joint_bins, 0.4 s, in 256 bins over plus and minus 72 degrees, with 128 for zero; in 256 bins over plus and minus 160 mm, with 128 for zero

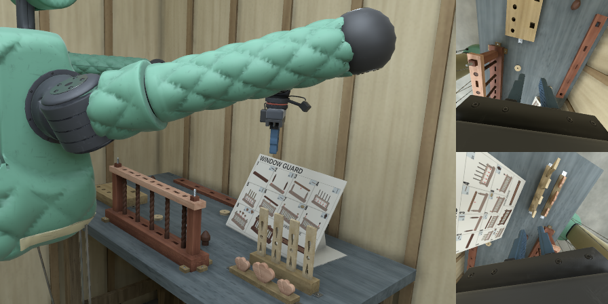R joints 118 48 -116 117 -76 78 -64, 685 -205 375, -1 0 -100, -80 -59 1, 24. L joints 104 69 -102 111 95 -89 -50, 702 437 350, -1 -1 -100, 100 -1 -1, 30. Torso joints 773. Base. Camera -320 -1099 666, 66 72 -22, 74 -67 5

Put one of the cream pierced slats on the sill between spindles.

121 127 122 131 118 119 161 57 130 120 129 106 131 125 115 70 128 128 128 128
